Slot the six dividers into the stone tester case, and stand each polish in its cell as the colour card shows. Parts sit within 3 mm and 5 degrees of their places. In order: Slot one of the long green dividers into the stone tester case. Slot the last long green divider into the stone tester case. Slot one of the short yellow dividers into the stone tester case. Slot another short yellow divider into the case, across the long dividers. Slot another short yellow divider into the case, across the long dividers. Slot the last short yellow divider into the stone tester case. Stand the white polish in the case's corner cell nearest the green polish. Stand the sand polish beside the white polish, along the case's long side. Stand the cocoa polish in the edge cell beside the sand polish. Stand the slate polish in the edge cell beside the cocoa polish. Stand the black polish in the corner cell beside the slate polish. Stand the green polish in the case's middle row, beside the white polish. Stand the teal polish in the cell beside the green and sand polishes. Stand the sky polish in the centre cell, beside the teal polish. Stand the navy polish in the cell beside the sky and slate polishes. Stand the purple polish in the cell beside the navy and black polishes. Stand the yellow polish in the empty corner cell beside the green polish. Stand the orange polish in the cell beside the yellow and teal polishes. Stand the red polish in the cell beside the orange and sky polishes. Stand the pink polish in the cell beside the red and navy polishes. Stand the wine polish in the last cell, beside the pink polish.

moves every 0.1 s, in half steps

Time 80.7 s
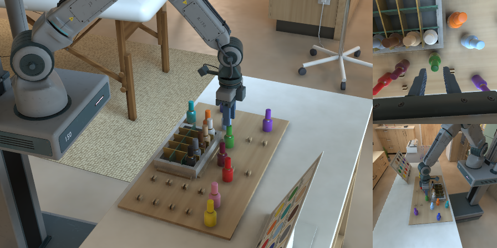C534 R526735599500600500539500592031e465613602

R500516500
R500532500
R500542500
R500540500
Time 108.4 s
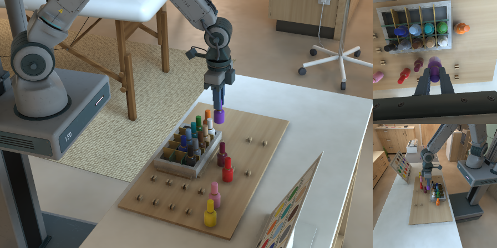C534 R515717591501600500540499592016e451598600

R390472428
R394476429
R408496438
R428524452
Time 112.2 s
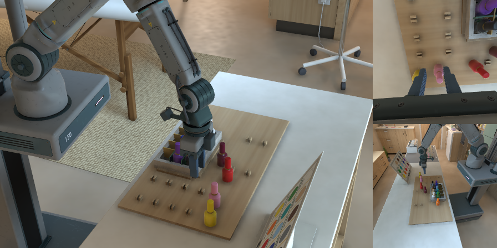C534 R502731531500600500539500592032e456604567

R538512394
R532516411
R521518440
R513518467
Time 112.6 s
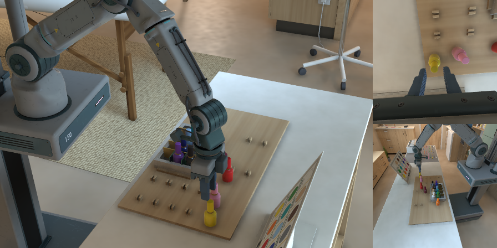C534 R508734515500600501539500592032e460614556

R505512487
R502504496
hold
hold
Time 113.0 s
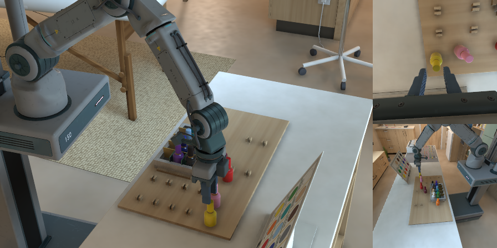C534 R508735514500600500539500592032e461615555

R501516504
R503532506
R501542504
R500538500
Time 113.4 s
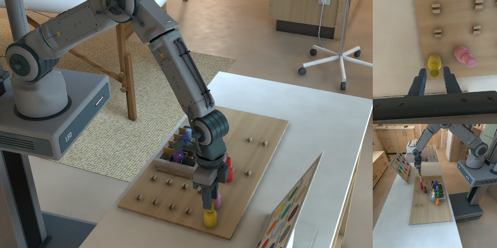C534 R509742514500600500540500592032e463618554

R499528499
R500514500500500500468
R501506501
hold
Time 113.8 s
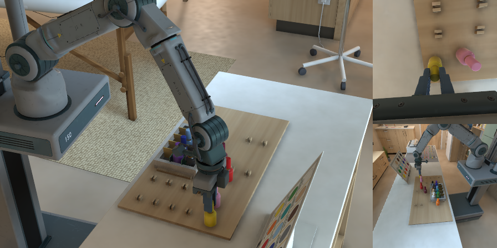C534 R509745514500600500540500592016e464621553

hold
R500498500
R500484500
R500460503
R497424514
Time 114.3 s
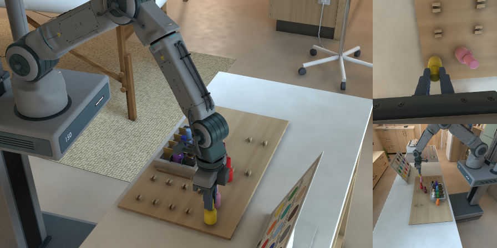C534 R509741514500600500540500592016e463618554

R496396528
R492390553e459424562
R487406583
R483438608
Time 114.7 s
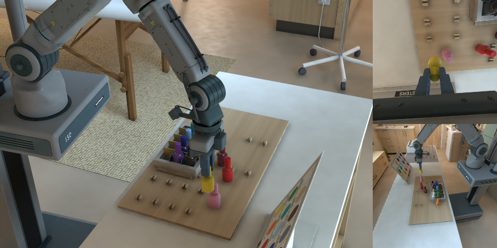C534 R507720525500600500540500592016e455603566

R481466624
R481486629
R481492632
R481496632
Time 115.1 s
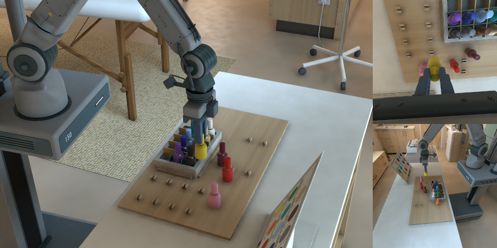C534 R503715552500600500540500592016e448594580

R479496634
R481496635
R479494634
R481494632
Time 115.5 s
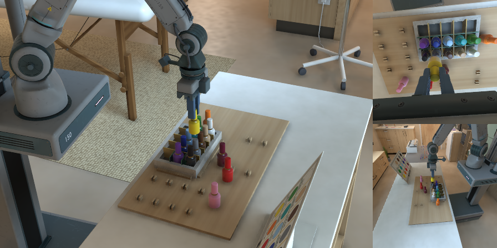C534 R498715580500600500540500592016e441590594

R481496629
R483508622
R485522607
R487552577
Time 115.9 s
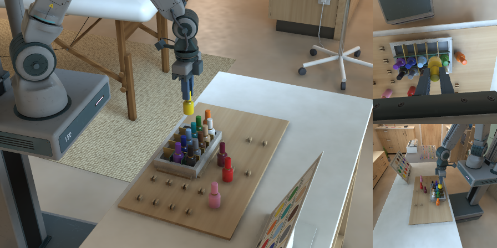C534 R494716605500600499540501592016e438590605

R493574548
R498570521501500501500
R500546506
R500520500
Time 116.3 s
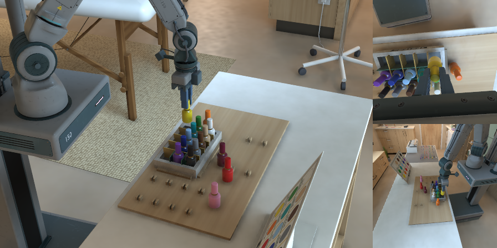C534 R493729612499600500540501592016e446596609

hold
R500500500
hold
hold
R499508499
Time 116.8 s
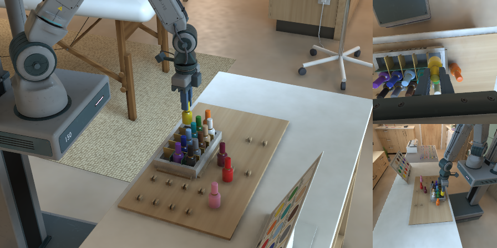C534 R493730612499600500540500592016e447597609

R499518499
R501534499
R501546499
R500544500
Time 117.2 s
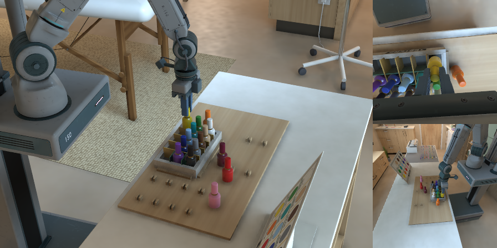C534 R493737611499600500540500592016e452601610

R500532500
R500518500
R500510500500500500510
R500504500
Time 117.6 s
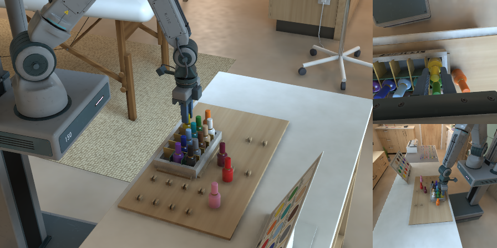C534 R493742612499600500539500592026e455604610

hold
hold
R500484500
R500468500
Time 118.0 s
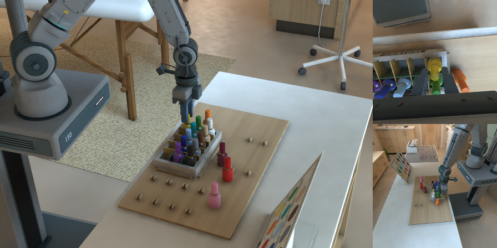C534 R493740612499600500539500592026e454603610

R501448501e463468507
R510438505500500500506
R532454520
R555482530
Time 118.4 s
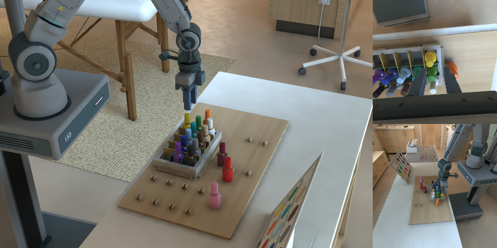C534 R498730614499600500539500592032e448598611

R568510538499500499500
R566522539
R544526527
R524524514
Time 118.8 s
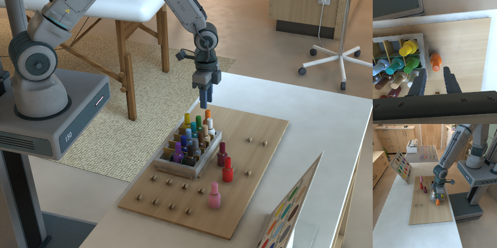C534 R509734621500600499540501592032e454606617

R508514503
hold
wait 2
R500500500
R500502500
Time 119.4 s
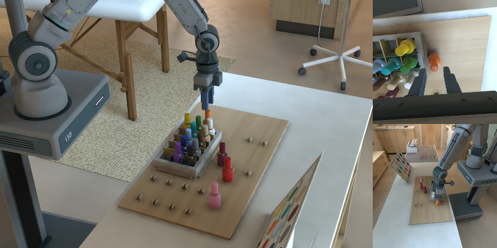C534 R510735621500600500540500592032e456607617

R499516499
R499530496
R500540497
R500540500
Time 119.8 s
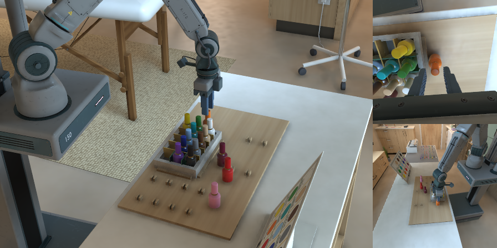C534 R510741621500600499540500592032e459610617

R500528500
R500514500501500499468
R500504500
hold
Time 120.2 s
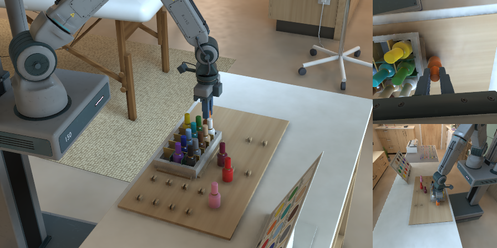C534 R510745621501600500539500592016e461613617

hold
R500498500
R500484500
R499462499
R499426499
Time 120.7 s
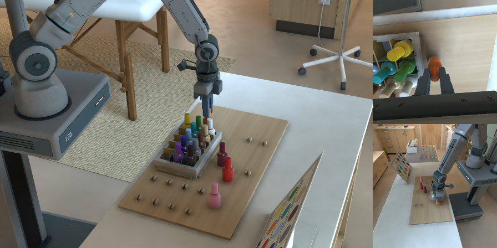C534 R510741621501600500540500592016e459610617

R496398496
R486386488
R471394475
R448426456500500503500
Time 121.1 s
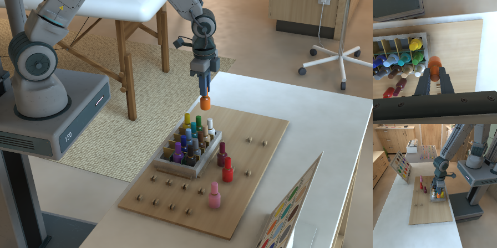C534 R507719618501600500539499592016e446597612

R430462439
R425496433
R432522441
R455554463
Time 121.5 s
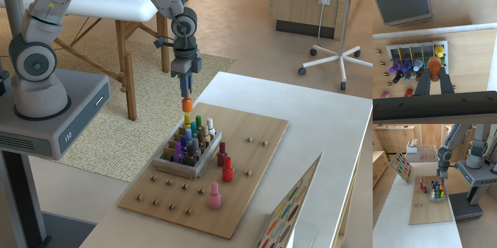C534 R492716605500600500540500592016e437589605

R478574482499500501500
R493566493
R497544497
R500520500
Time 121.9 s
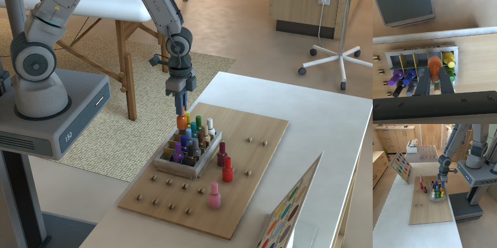C534 R489729603499600500539500592016e445594605

R500506500
hold
hold
hold
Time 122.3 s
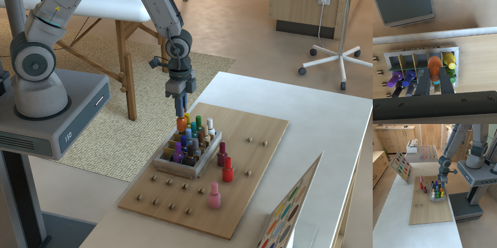C534 R489730603499600500540500592016e446595605

hold
R501508499
R503520500
R503536500
R500548500
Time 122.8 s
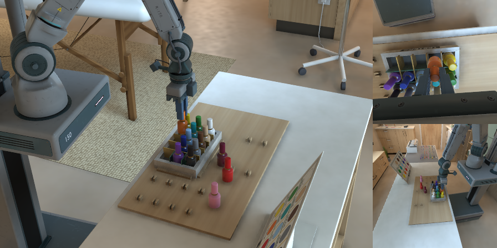C534 R490734603499600500540500592016e449597605

R500544500
R500532500
R499518499
R499510499500500500511
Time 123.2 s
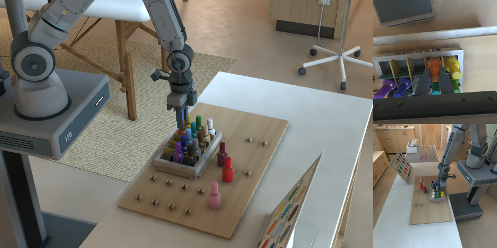C534 R490741603499600500540500592016e455602605

hold
hold
hold
hold
hold
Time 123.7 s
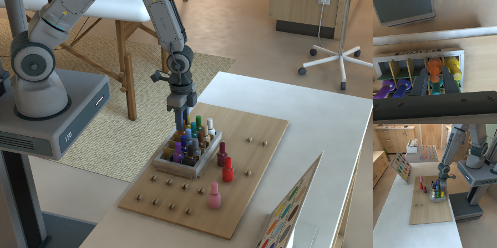C534 R490742603499600500539500592027e455602605

R500482500
R501460499
R505440493
R512436481500500500505
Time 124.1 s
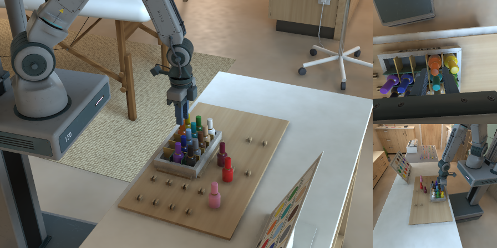C534 R490735602499600500539500592027e450598605

R533456453
R555484424
R572502404e541526456
R575508395
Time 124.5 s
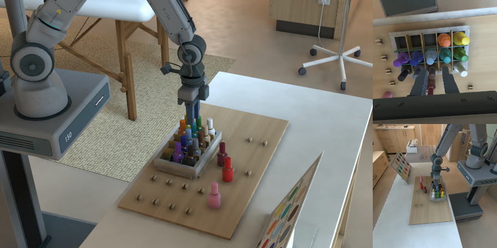C534 R501729589499600500539500592027e452598597

R576508391
R576510391
R572514401500500497500
R561518416
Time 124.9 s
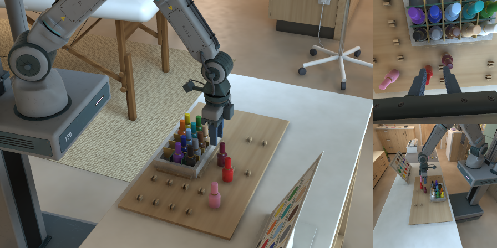C534 R517732567499600500539500592032e462607586

R542520442
R524520467
R509512489
R503504497
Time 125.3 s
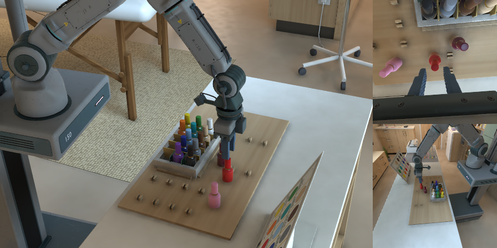C534 R523735558500600500539500592032e466613580

hold
hold
R499516501
R496532501
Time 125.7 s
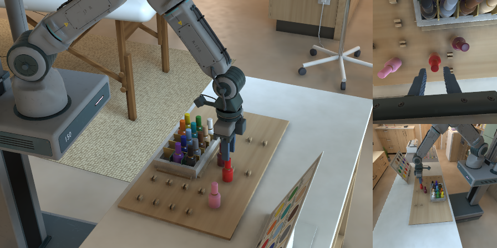C534 R522738558500600500539500592032e467613580

R497542500
R500538500
R500528500
R500514500500500500468
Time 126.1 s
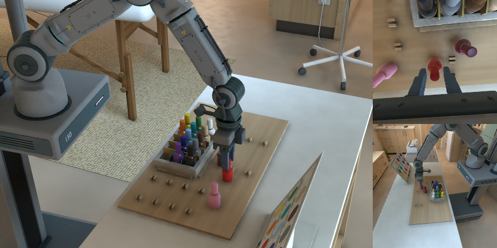C534 R522745558500600500539500592032e470618579

hold
hold
hold
R500498500
R499482499
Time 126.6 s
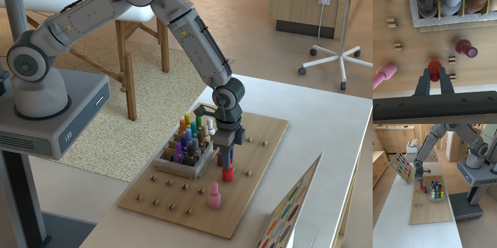C534 R522745559500600500539500592016e470618579

R497460503
R490426510
R481400520
R459396541
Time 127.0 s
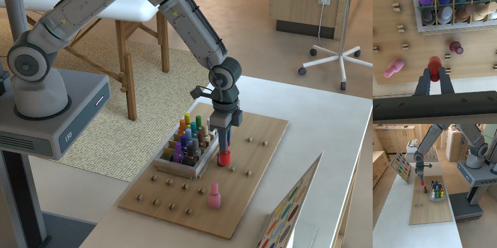C534 R519728561501600500539500592016e463609582

R440412561
R422440578
R412466587500500503500
R407484594
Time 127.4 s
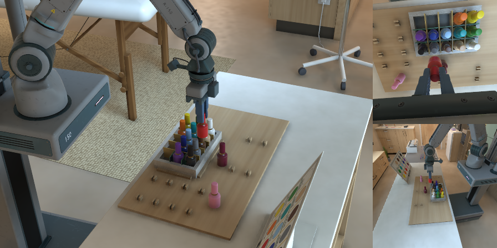C534 R503717578500600500540500592016e447594590

R410492591
R419500580
R434514564
R460542540
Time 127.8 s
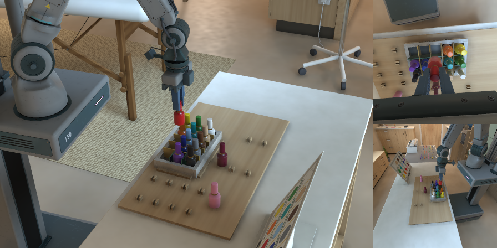C534 R487718593500600500539500592016e437587597

R484566518
R496564504
R500544500
R500520500
